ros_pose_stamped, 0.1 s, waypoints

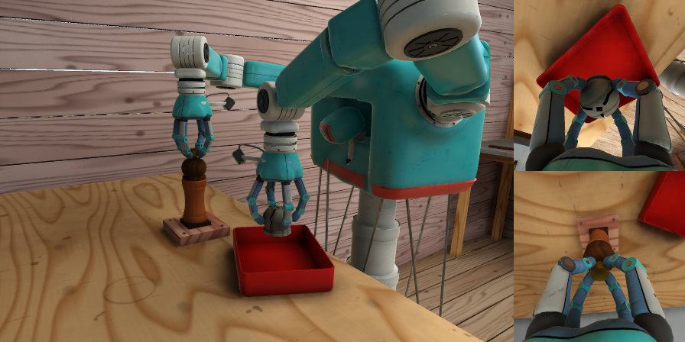R 488 1 193, 0 1 -100, 58 81 1, 20, tips 0 -16 123, 17 0 123, 0 17 123, -17 0 123. L 356 211 102, 0 1 -100, 0 -100 -1, 50, tips 0 33 123, 33 0 123, 0 -31 123, -31 0 123. Camera 572 834 349, -26 -94 -24, -96 27 1
right_pose: {position: {x: 0.4881, y: 0.0010, z: 0.1926}, orientation: {x: -0.305, y: -0.952, z: -0.005, w: 0.002}}
right_gripper: {position: 0.0197}
right_thumb: {thumb_x: 0.0000, thumb_y: -0.0161, thumb_z: 0.1229}
right_index: {index_x: 0.0166, index_y: 0.0000, index_z: 0.1230}
right_middle: {middle_x: 0.0000, middle_y: 0.0170, middle_z: 0.1230}
right_ring: {ring_x: -0.0166, ring_y: 0.0000, ring_z: 0.1226}
left_pose: {position: {x: 0.3559, y: 0.2110, z: 0.1021}, orientation: {x: -1.000, y: 0.000, z: -0.002, w: 0.003}}
left_gripper: {position: 0.0504}
left_thumb: {thumb_x: 0.0000, thumb_y: 0.0328, thumb_z: 0.1227}
left_index: {index_x: 0.0327, index_y: 0.0000, index_z: 0.1230}
left_middle: {middle_x: 0.0000, middle_y: -0.0310, middle_z: 0.1228}
left_ring: {ring_x: -0.0311, ring_y: 0.0000, ring_z: 0.1229}

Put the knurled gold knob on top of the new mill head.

right_pose: {position: {x: 0.4881, y: 0.0007, z: 0.1925}, orientation: {x: -0.429, y: -0.903, z: -0.005, w: 0.002}}
right_gripper: {position: 0.0060}
right_thumb: {thumb_x: 0.0000, thumb_y: -0.0025, thumb_z: 0.1157}
right_index: {index_x: -0.0037, index_y: 0.0000, index_z: 0.1121}
right_middle: {middle_x: 0.0000, middle_y: -0.0036, middle_z: 0.1121}
right_ring: {ring_x: 0.0016, ring_y: 0.0000, ring_z: 0.1129}
left_pose: {position: {x: 0.3562, y: 0.2112, z: 0.1029}, orientation: {x: -1.000, y: 0.000, z: 0.001, w: 0.000}}
left_gripper: {position: 0.0366}
left_thumb: {thumb_x: 0.0000, thumb_y: 0.0167, thumb_z: 0.1167}
left_index: {index_x: 0.0077, index_y: -0.0060, index_z: 0.1130}
left_middle: {middle_x: 0.0010, middle_y: -0.0071, middle_z: 0.1138}
left_ring: {ring_x: -0.0101, ring_y: -0.0060, ring_z: 0.1149}
